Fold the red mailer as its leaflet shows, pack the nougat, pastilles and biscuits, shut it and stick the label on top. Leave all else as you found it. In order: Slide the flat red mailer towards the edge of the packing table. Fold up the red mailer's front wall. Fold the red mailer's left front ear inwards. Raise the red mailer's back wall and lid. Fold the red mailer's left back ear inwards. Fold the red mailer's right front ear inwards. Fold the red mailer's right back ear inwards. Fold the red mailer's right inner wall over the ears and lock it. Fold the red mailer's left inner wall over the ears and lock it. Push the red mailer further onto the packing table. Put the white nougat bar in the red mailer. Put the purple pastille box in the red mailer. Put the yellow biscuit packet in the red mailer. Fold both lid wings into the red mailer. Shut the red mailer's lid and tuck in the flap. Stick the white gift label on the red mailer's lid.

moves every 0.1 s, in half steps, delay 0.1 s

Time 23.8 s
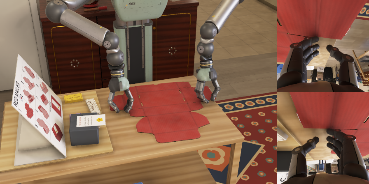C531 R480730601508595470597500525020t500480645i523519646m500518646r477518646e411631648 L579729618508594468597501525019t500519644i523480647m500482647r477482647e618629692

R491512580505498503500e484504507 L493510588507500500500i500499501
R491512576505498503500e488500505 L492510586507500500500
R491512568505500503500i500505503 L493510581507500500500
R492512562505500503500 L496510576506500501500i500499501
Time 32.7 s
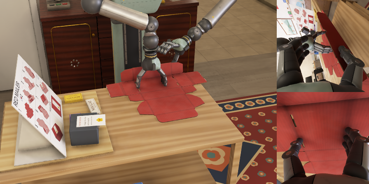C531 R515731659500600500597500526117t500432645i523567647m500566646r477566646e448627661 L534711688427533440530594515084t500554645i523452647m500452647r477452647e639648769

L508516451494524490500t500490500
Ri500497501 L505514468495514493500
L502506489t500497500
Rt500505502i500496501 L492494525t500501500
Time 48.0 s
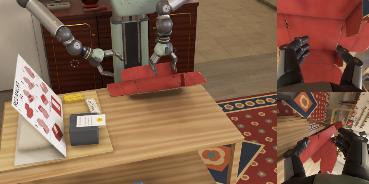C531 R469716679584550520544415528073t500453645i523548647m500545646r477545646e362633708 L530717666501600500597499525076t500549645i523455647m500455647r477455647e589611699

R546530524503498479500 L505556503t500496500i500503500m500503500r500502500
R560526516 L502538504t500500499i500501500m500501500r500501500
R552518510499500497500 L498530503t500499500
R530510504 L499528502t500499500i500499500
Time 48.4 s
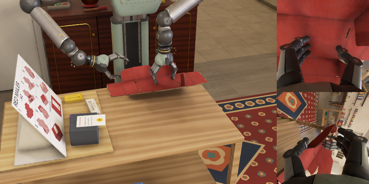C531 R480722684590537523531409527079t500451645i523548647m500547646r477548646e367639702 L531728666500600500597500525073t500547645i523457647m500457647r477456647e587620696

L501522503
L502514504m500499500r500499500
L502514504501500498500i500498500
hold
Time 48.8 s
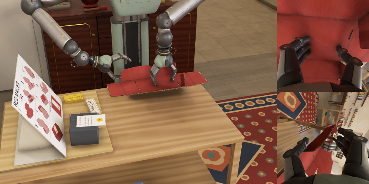C531 R481722685590537523531409528079t500450645i523548647m500547646r477548646e369640699 L530730665499600499597501525072t500547645i523457646m500457646r477457646e587622696

Lt500498500m500498500
Li500498501m500498501r500499501
hold
R503500499 Li500498501r500499501
Lt500498501
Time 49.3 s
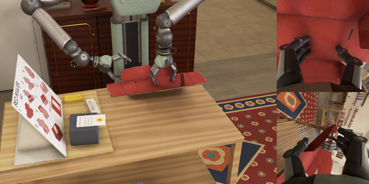C531 R482722684590537523531409528079t500450645i523548647m500547646r477548646e369640699 L531730665499600500597501525072t500546645i523457646m500456646r477456646e587622696

Li500497501
hold
Li500497500
R503500499 L501516503
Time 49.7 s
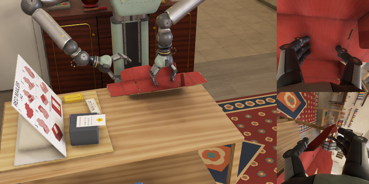C531 R482722684590537523531409528079t500450645i523548647m500547646r477548646e369640699 L531730665499600500597501525072t500546645i523457647m500456647r477456647e587622696

R503490483 L501518503m500498500
R505478464 L501522503
R510472455 Lt500498500
R519470456
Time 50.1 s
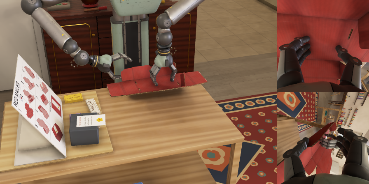C531 R482719679590537523531409528079t500450645i523548647m500547646r477548646e369639698 L531730665500600499597500525072t500546645i523456646m500456646r477456647e587622696

R531474463
R541476469t500501500 Lr500498500
R551482481
R555488493 Li500496501m500497501r500498501
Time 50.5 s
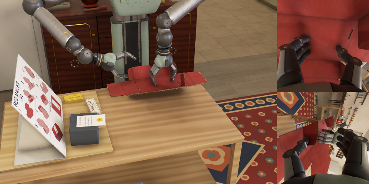C531 R489713672590538523531409528080t500450645i523548647m500547646r477548646e372638694 L531730665500600499597501525072t500546645i523456646m500456646r477456646e587622696

R556496507
R554502518 Lt500497500
R548510525
R539516532t500501499
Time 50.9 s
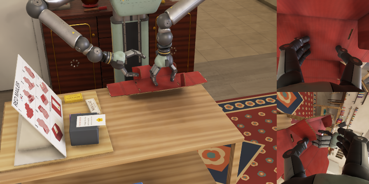C531 R501712673590538523531409528080t500450645i523548647m500547646r477548646e378641688 L531730665499600499597501525072t500546645i523456647m500456647r477456647e587622696

R530520536
R519520534
R510514522t500501500e508502493
R503506506
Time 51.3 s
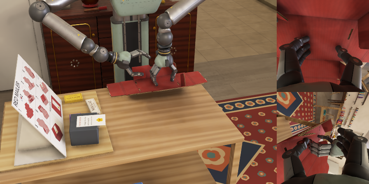C531 R506716681590537523531409528079t500451644i523548647m500547646r477548646e381644685 L531730665499600499597501525072t500546645i523456647m500456647r477456647e587622696

R490492481
R477482461
R462482457t500500501
R453488466t500499500 Lt500497501
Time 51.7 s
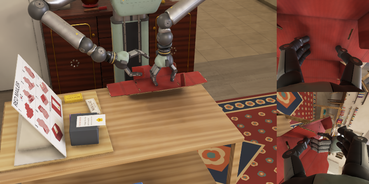C531 R503713675590538523531409528078t500451644i523548647m500547646r477548646e380642686 L531730665499600499597501525072t500546645i523456647m500456647r477456647e587622696

R445494475t500499500 Lm500497500r500498500
R440502479500502500500 Li500496500
R451506453497522505500
R464506419494544515500
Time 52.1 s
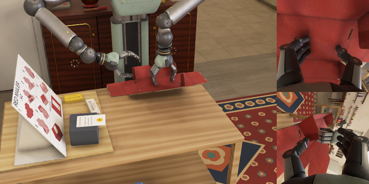C531 R491712669590538520532409527079t500451645i523548647m500547646r477548646e374639692 L531730665500600500597500525072t500546645i523456647m500456646r477456646e587622696

R469506399492556518500e478486526
R473504392491556516500e491490511
R488510389494540510500
R507520388496524507500
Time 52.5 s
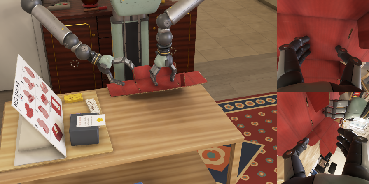C531 R484713646586548483551415516079t500451645i523548647m500547646r477548646e370637697 L531730665500600500597500525072t500545645i523456646m500456646r477456646e587622696

R522524390 Lr500499501
R531524403 Lm500497501
R542520439e552510451 Lt500498500
R549514484e538506467
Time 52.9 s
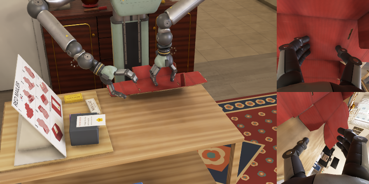C531 R489718624584550477553417514079t500451645i523548647m500547646r477548646e379641686 L531730665500600500597500525072t500546645i523456646m500456646r477456646e587622696

R535504523504500493500 Li500497501
R517498547509498484500
R499492553511496481500
R492486553513494482500
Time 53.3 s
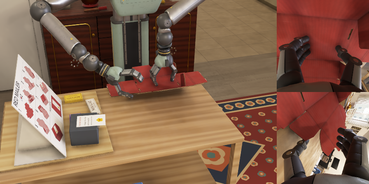C531 R495718629587545480547412510079t500450645i523548647m500547646r477548646e383643683 L531730665499600499597501525072t500546645i523455647m500456647r477456647e587622696

R497476545517494480500
R507470539520494477500
R524472530523496481500
R539478520524502486500t500500501 Li500498500
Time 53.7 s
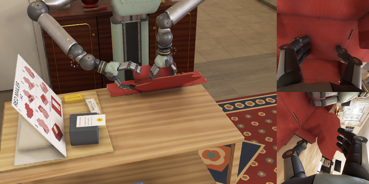C531 R496712639594533489533406500079t500450645i523548647m500547646r477548646e378644688 L531730665499600499597501525072t500546645i523456647m500456647r477456647e587622696

R551488516518504492500e520506482
R557500513509502496500 Lt500497500
R557514505503500499500
R554524499t500502500
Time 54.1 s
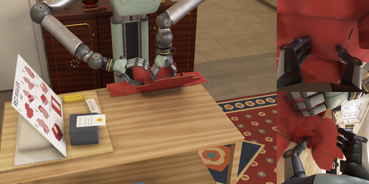C531 R506710642595529491528405489080t500449645i523548647m500547646r477548646e382646685 L531730665499600499597501525072t500546645i523456647m500456647r477456647e587622696

R545530494
R535532488 Lm500496500
R518524492 Lr500498500
R504508498
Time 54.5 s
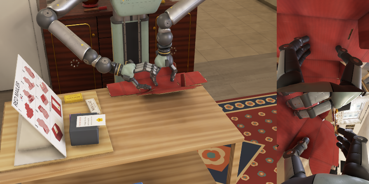C531 R515716641595529491528405489079t500451645i523548647m500547646r477548646e390652680 L531730665499600499597501525072t500546645i523455647m500456647r477456647e587622696

R483486506 Lt500497501
R463470511 Li500499501
R448470507
R442480501t500499499e459470527
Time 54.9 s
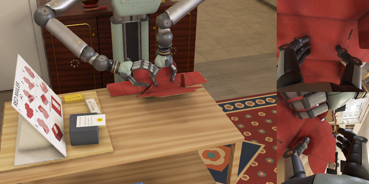C531 R510712642595529491528405489078t500451645i523548647m500547646r477548646e387650682 L531730665500600500597500525072t500546645i523455646m500456646r477456646e587622696

R439494490t500499500e468476523
R443504483e477488519
R463508488e487492511 Li500500501
Lm500497501r500499501
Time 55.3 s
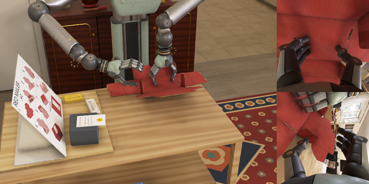C531 R497710639595529491528405489079t500450645i523548647m500547646r477548646e379645687 L531730665500600500597500525072t500546645i523455646m500456646r477456646e587622696

hold
hold
hold
hold
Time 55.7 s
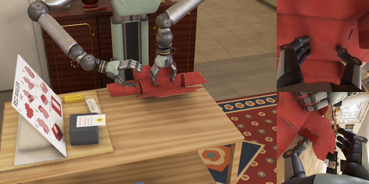C531 R497711639595529491528405489079t500450645i523548647m500547646r477548646e379645688 L531730665499600500597501525072t500546645i523456647m500456647r477456647e587622696

R479512525492494502500t500503500i500497500m500497500r500496500
R457520549483490506500t500507500i500494500m500493500r500493500
R445524558480488507500t500510500i500490500m500490500r500490500 Lt500496500
R448526558480486507500t500510500i500489500m500489500r500489500 Lr500498500
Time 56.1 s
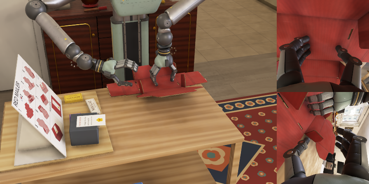C531 R490713646595531493531405498071t500454645i523544647m500543646r477543646e375644691 L531730665499600500597501525072t500546645i523456647m500456647r477456647e587622696

R449526556480486507500t500508500i500489500m500488500r500489500
R447528555482486508500t500509500i500489500m500488500r500488500
R447526555482486508500t500510500i500488500m500488500r500488500
R449526551480486507500t500511500i500489500m500494500r500490500
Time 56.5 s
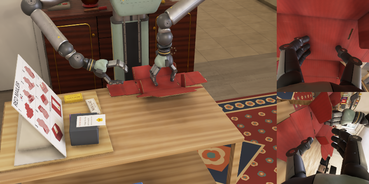C531 R478718658594535498535408515048t500464645i523531647m500529647r477530646e368641700 L531730665499600500597501525072t500546645i523456647m500456647r477456647e587622696

R447526550480486507500t500511500i500495500m500495500r500495500
R445528551480486507500t500506500i500496500m500496500r500497500
R447526550480486507500t500502500i500499500m500499500r500499500
R448528549482488508500t500505498i500496499m500497499r500496499 Li500501500m500497500
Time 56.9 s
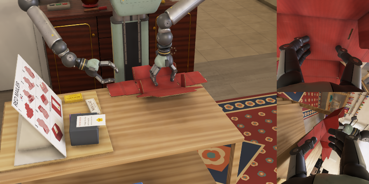C531 R466723670592539501537413533031t500474645i523523647m500523647r477523646e363639709 L531730665499600500597501525072t500546645i523456647m500456647r477456647e587622696

R457534538484488507500t500502500i500499500m500499500r500499500
R471540527487490506500t500504499i500498500m500499500r500499500
R492544498t500507498i500497499m500497499r500498499 Lr500498501
R510544471497498501500t500500501i500501500m500500501r500501500
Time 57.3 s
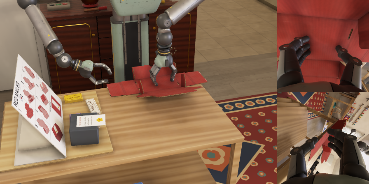C531 R458731677590544504537419545026t500477645i523521647m500522646r477521646e360638714 L531730665500600500597501525072t500546645i523456646m500456646r477456646e587622696

R522526450t500498501m500500501
R525510445t500497501r500501501
R517500463i500501500 Lt500495500
R505500487
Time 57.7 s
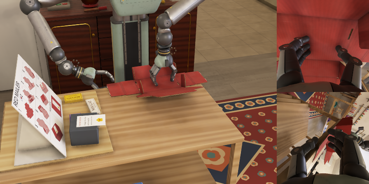C531 R462735667590543504537419546026t500477645i523521646m500521647r477522646e365642705 L531730665500600499597501525072t500546645i523456646m500456646r477456646e587622696

R501502498 Lm500498501
hold
R502500501 Lr500497501
R502484501497498501500
R502466501496496500500
